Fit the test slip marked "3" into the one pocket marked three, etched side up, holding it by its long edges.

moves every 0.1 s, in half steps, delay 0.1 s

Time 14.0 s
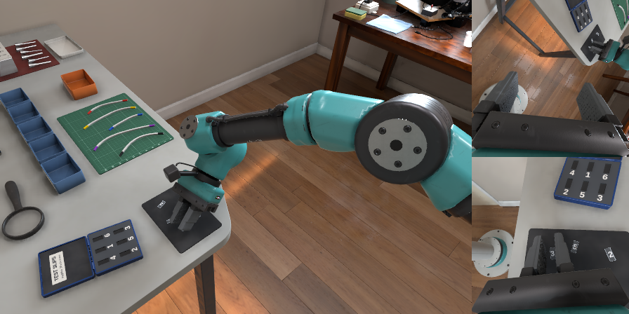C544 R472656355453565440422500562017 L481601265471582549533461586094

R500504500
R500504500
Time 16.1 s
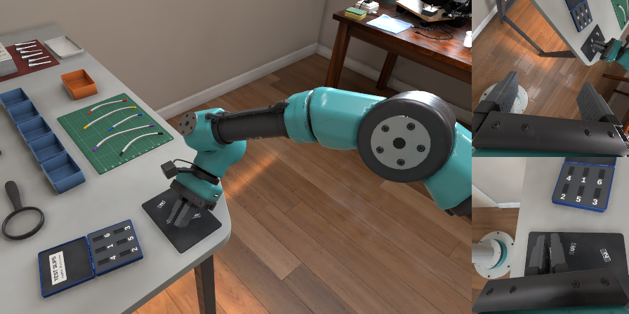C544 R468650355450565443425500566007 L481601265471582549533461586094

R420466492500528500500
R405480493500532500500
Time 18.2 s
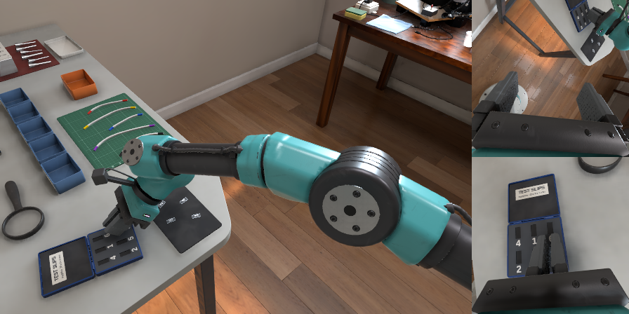C544 R436654352432565466455500589007 L481601265471582549533461586094

R500500500
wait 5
R497500500
hold
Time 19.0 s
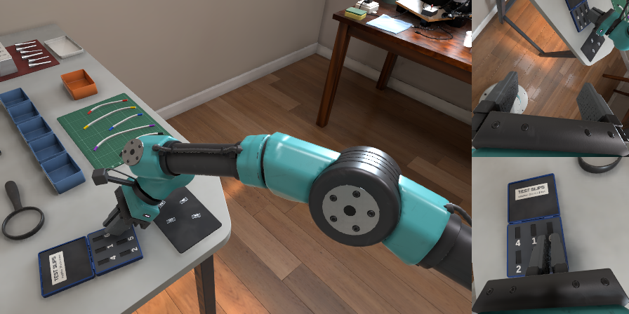C544 R436654352432565466455500589007 L481601265471582549533461586094

R499500498
hold
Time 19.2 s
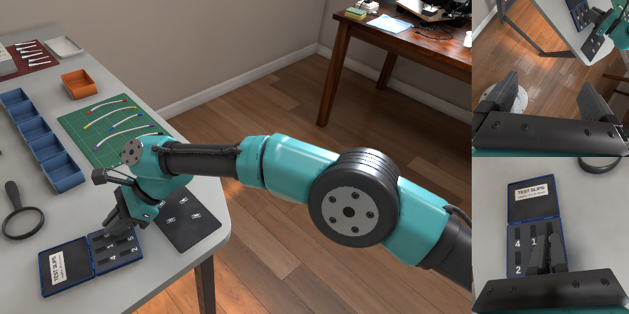C544 R435654352432565466455500589007 L481601265471582549533461586094

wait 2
R500500500500500500508
hold
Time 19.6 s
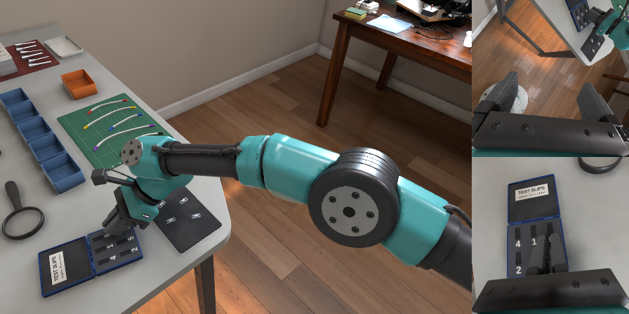C544 R435654352432565466455500589008 L481601265471582549533461586094

hold
hold
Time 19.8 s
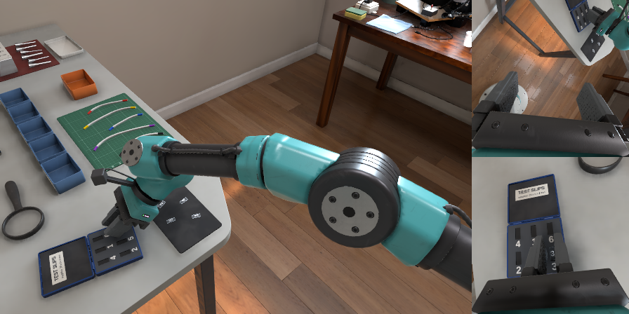C544 R435654352432565466455500589015 L481601265471582549533461586094

R500494500
R500486500
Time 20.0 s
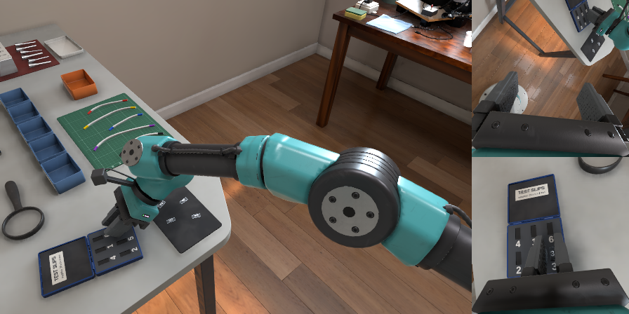C544 R435654352432565466455500589015 L481601265471582549533461586094

R504472502500500500540
R509458505500500500540
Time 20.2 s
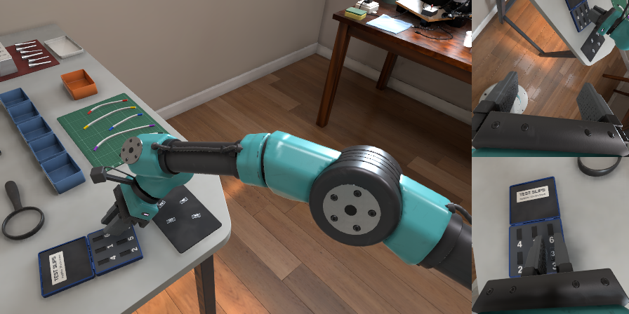C544 R436651352432565466455500589016 L481601265471582549533461586094

R517444509500500500540
R527438512500500500540
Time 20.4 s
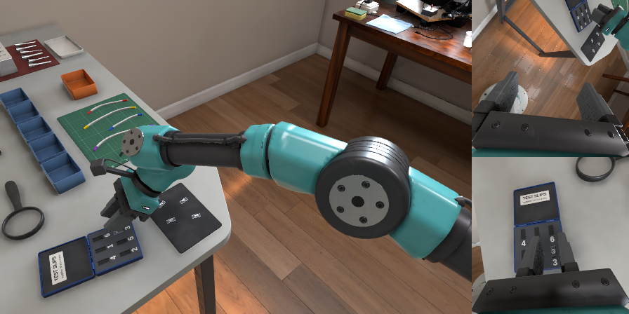C544 R437646353432565466455500589034 L481601265471582549533461586094

R536434517500500500540
R543438522499500498540
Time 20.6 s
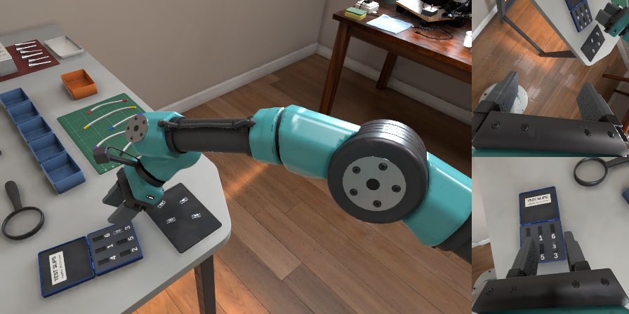C544 R441638355432565466455500589052 L481601265471582549533461586094

R543448522499500498540
R534462517500500500533
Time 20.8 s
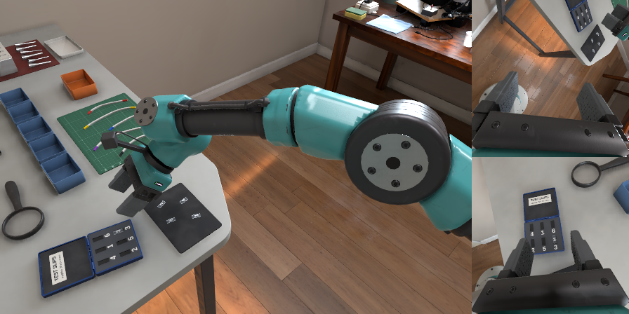C544 R446632357432565466455500590070 L481601265471582549533461586094

R521478511
R509492505
